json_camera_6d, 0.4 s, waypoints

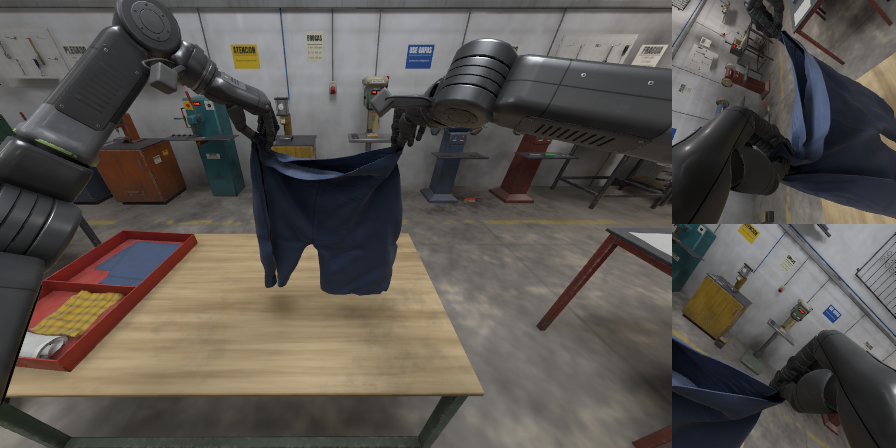R 135 -174 487, 0 42 91, -11 -90 41, 0, tips 11 50 122, 22 48 125, 2 54 128, -13 47 122, -28 49 109. L -162 -172 484, 1 59 81, -95 25 -17, 0, tips 12 -50 120, 22 -58 126, 2 -58 126, -12 -49 122, -28 -51 109. Base. Camera 1496, 0 -84 -54
{"right": {"position": [0.135, -0.174, 0.487], "rotation": [-0.994, 0.101, -0.050, -0.112, -0.903, 0.414], "gripper": 0.000, "thumb": [0.011, 0.050, 0.122], "index": [0.022, 0.048, 0.125], "middle": [0.002, 0.054, 0.128], "ring": [-0.013, 0.047, 0.122], "little": [-0.028, 0.049, 0.109]}, "left": {"position": [-0.162, -0.172, 0.484], "rotation": [0.299, 0.767, -0.567, -0.954, 0.249, -0.167], "gripper": 0.000, "thumb": [0.012, -0.050, 0.120], "index": [0.022, -0.058, 0.126], "middle": [0.002, -0.058, 0.126], "ring": [-0.012, -0.049, 0.122], "little": [-0.028, -0.051, 0.109]}, "base": [0.000, 0.000, 0.000]}

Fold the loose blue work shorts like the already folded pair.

{"right": {"position": [0.140, -0.157, 0.489], "rotation": [-0.998, 0.053, -0.036, -0.064, -0.897, 0.437], "gripper": 0.000, "thumb": [0.021, 0.084, 0.100], "index": [0.018, 0.025, 0.113], "middle": [0.005, 0.035, 0.118], "ring": [-0.013, 0.048, 0.122], "little": [-0.028, 0.049, 0.109]}, "left": {"position": [-0.164, -0.156, 0.486], "rotation": [0.084, 0.772, -0.630, -0.996, 0.071, -0.045], "gripper": 0.000, "thumb": [0.020, -0.077, 0.103], "index": [0.020, -0.032, 0.114], "middle": [0.005, -0.044, 0.119], "ring": [-0.012, -0.049, 0.122], "little": [-0.028, -0.051, 0.109]}, "base": [0.000, -0.001, 0.000]}
